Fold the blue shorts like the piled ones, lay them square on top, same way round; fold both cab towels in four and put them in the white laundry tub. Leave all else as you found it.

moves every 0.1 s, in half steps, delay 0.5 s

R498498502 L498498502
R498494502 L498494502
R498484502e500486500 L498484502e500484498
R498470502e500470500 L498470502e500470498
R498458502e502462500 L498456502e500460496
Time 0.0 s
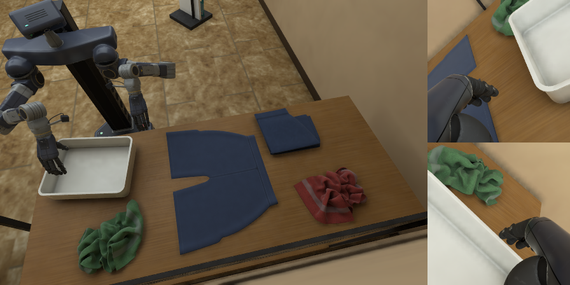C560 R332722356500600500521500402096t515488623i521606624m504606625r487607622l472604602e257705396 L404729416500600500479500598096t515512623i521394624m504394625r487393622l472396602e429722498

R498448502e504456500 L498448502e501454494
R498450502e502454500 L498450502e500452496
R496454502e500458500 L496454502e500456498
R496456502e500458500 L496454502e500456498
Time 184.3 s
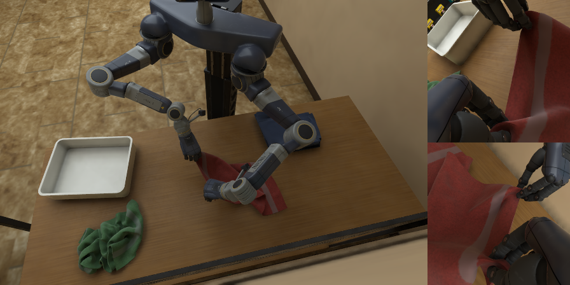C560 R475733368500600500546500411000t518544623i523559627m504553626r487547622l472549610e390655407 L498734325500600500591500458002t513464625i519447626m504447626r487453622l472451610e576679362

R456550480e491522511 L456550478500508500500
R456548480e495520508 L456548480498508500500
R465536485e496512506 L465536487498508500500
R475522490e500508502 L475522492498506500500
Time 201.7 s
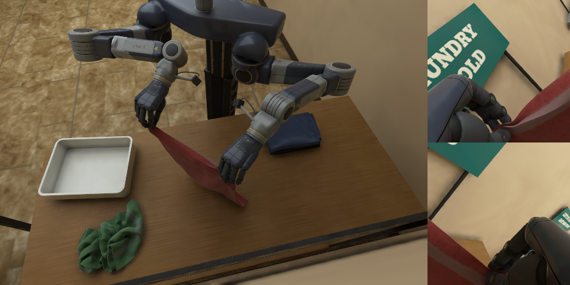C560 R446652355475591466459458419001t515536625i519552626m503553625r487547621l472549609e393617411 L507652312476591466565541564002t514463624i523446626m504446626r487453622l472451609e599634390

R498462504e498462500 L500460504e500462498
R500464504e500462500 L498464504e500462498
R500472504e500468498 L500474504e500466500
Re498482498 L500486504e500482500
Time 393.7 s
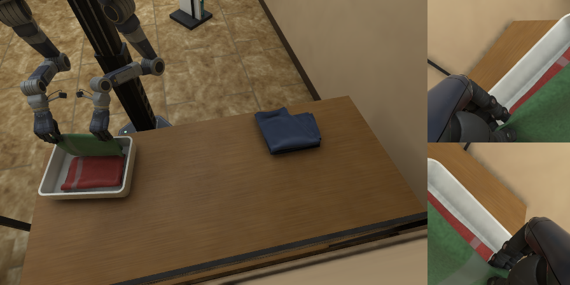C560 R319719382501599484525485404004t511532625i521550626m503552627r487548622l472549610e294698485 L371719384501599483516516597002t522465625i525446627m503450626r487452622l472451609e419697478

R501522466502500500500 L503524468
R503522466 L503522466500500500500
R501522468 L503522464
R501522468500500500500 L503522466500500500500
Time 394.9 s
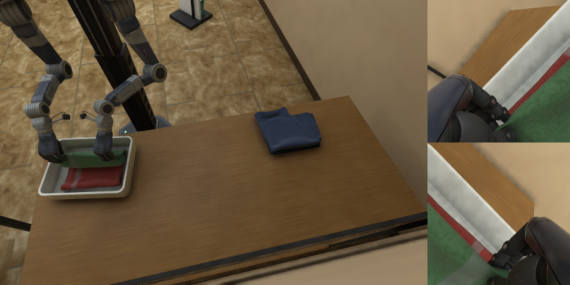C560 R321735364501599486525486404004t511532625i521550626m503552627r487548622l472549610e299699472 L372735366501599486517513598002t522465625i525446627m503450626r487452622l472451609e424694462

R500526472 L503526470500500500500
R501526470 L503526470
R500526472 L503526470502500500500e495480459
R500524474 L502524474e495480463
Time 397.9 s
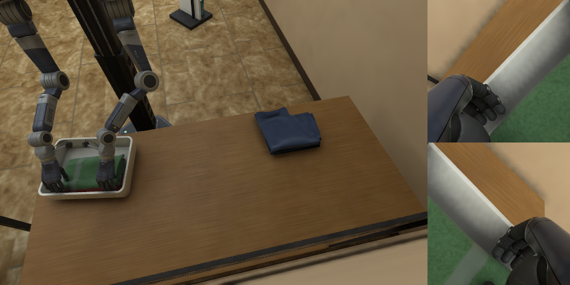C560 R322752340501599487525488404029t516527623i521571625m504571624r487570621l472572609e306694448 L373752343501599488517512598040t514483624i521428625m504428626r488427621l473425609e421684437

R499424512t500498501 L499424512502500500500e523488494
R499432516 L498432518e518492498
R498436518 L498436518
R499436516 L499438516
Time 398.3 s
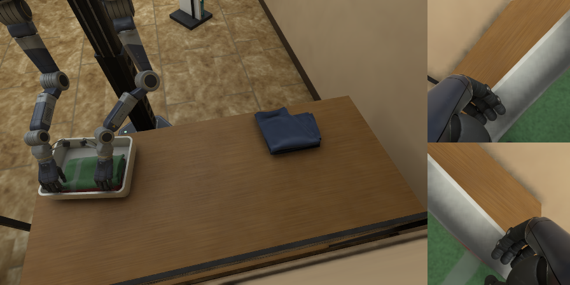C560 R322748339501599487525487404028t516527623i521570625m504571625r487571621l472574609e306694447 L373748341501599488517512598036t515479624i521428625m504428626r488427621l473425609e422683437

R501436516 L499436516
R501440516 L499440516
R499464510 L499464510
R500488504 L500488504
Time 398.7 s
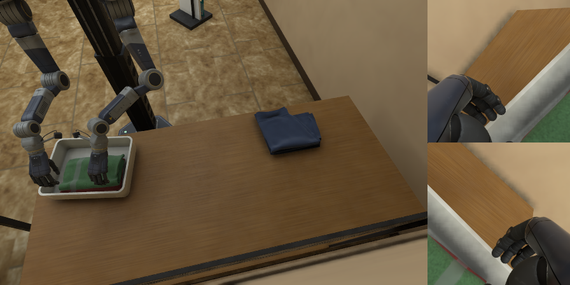C560 R321732341501599489525489404036t515521624i521572625m504572625r487572621l472575609e306694448 L373732343500599489516511598036t515479624i521428625m504428626r488427621l473425609e427681437

hold
hold
R492486523500502500500t500496500i500504500m500504500r500504500l501504500 L510486525500498500500t500505500i500495500m500496500r500495500l500495500
R484472545t500488500i500512500m500512500r500512500l501512500 L520474548t500513500i500487500m500487500r500487500l500487500e522510530
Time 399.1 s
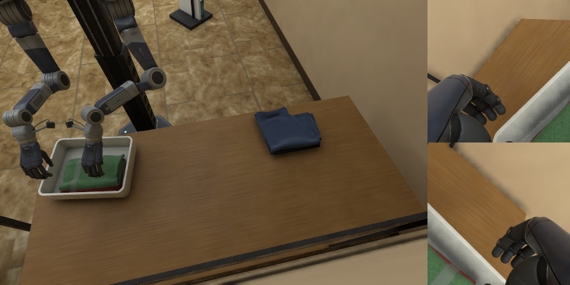C560 R321718345501599489525489404035t515521625i521572625m504572625r487572621l472575609e307694448 L373718347500599489516511598036t515479624i521428625m504428626r488427621l473425609e429680437

R481468555500502500500t500480500i500520500m500518500r500519500l501516499 L523468556500498500500t500521500i500480500m500480500r500483501l500481498
R483468555500504500500t500476500i500524500m500524500r500524500l500518496 L521468558500496500500t500525500i500476500m500476500r500480500l500480494
R484470551t500479498i500519499m500522499r500522500l500516494 L522470554t501521499i500479499m500478500r500481500l500486494
R482474549502502500500t500486498m500515500 L522474552502498500500t501513498m500486499
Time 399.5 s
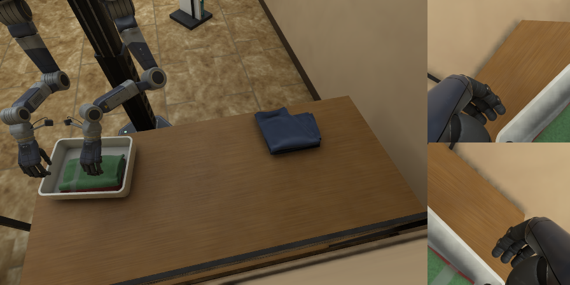C560 R321717345501599489525489404035t515521625i521572625m504572625r487572621l472575609e307694448 L373717347500599489516510598036t515479624i521428625m504428626r488427621l473425609e429680437

R482480549i500506499m500507500r500507500l499507496 L520480550502498500500m500494499r500492500l499494497
R486484547502502500500 L518484550502498500500r500495500l499495497e507510533
R486488547504502500500 L518486550
R486488549504502500500l500501500 L518490550504498498500
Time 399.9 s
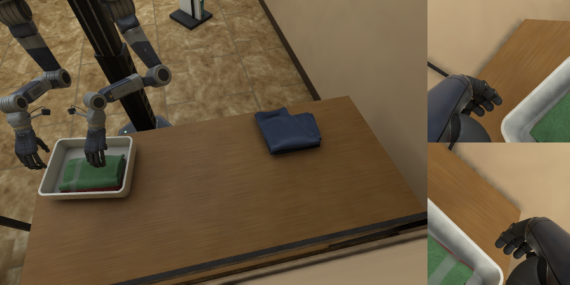C560 R318710355500599489523489403075t515502625i521593626m504591626r487592622l473592608e305697455 L378710358500599489514511598078t514500625i521406626m504407626r488409622l472405607e434683445

R486488549 L518490550
R488488547502502500500 L518488550502498500500
R488488545 L518488550502498500500
R488488547502502500500 L518490550e497508540
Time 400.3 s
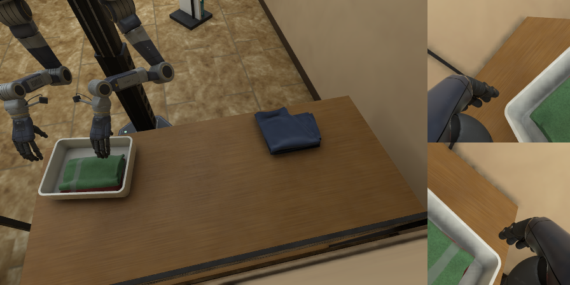C560 R314706366500599489521489403096t515488623i521605624m504606626r487607622l472604602e303698462 L382706369500599489512511599096t515512623i521396625m504394625r488394622l472398604e435687454

R486490547 L518490548504498500500e497506540
R488490543502502498500 L518490546e493506538
R492494527 L510492529
R497498510502500500500
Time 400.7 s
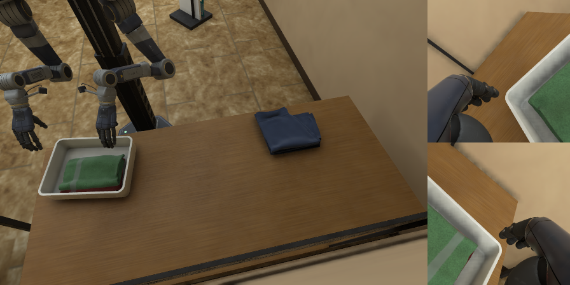C560 R312704375500600491520491403096t515488623i521606624m504606626r487607622l472605602e300699469 L386704378500600491511509599096t516513623i521396625m504394625r488393622l473399604e434691464

hold
R500500500
L500500502
hold
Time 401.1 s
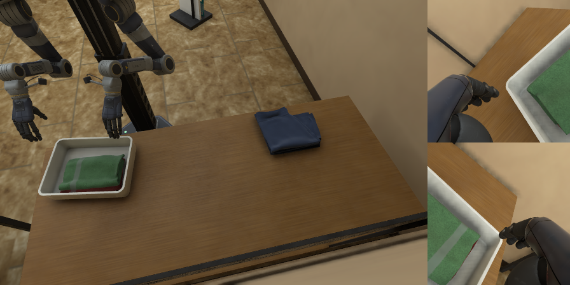C560 R309701385500600492519492402096t515488623i521606624m504606626r487607622l472604602e298699476 L390701389500600492509508599096t516513623i521396625m504394625r488393622l473399604e433693474

hold
hold
hold
hold
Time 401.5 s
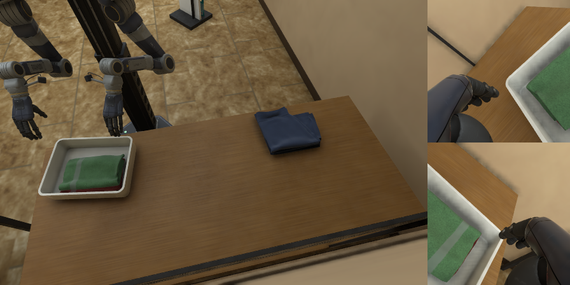C560 R309701387500600493518493402096t515488623i521606624m504606626r487607622l472604602e298699476 L391701391500600493510507599096t516513623i521396625m504394625r488393622l473399604e433693474

hold
hold
hold
hold
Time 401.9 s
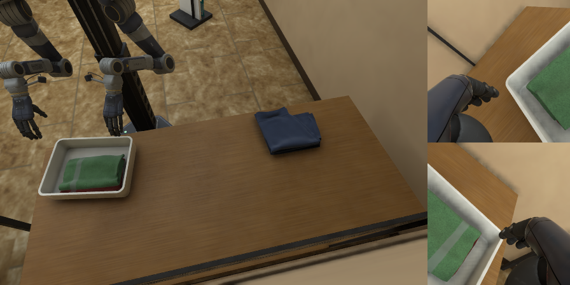C560 R309701388500600493519493402096t515488623i521606624m504606626r487607622l472604602e298699476 L391701391500600493510507599096t516513623i521396625m504394625r488393622l473399604e433693475

hold
hold
hold
hold
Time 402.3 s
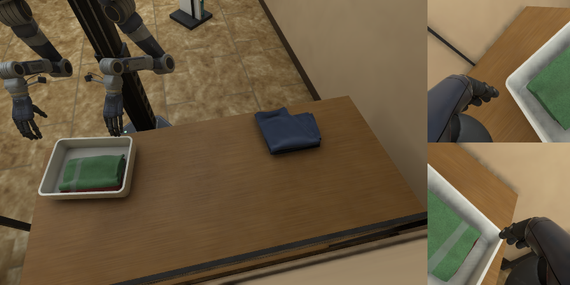C560 R309701387500600493519493402096t515488623i521606624m504606626r487607622l472604602e298699476 L391701391500600493510507599096t516513623i521396625m504394625r488393622l473399604e433693474

hold
hold
hold
hold
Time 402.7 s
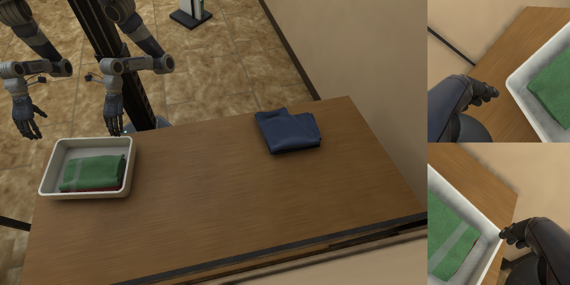C560 R309701388500600493519493402096t515488623i521606624m504606626r487607622l472604602e298699476 L391701391500600493510507599096t516513623i521396625m504394625r488393622l473399604e433693474

hold
hold
hold
hold
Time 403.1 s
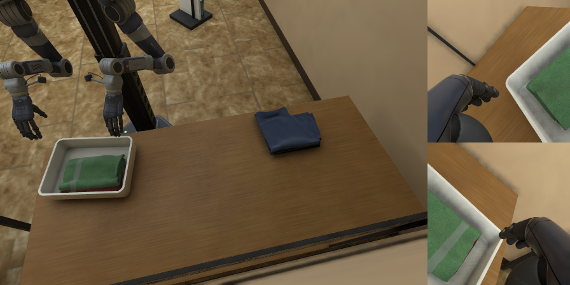C560 R309701388500600493519493402096t515488623i521606624m504606626r487607622l472604602e298699476 L391701391500600493510507599096t516513623i521396625m504394625r488393622l473399604e433693474

done
